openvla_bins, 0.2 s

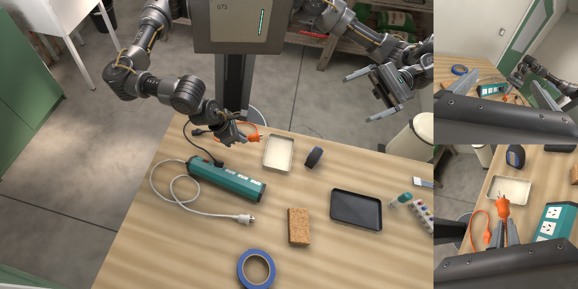R 91 -21 901, 60 33 73, 17 83 -52, 8. L 373 -120 684, -92 37 -14, -39 -89 21, 110. Base. Camera 1667, -1 -53 -85

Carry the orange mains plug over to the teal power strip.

131 110 96 131 130 130 0 128 128 128 128 128 128 255 128 128 128
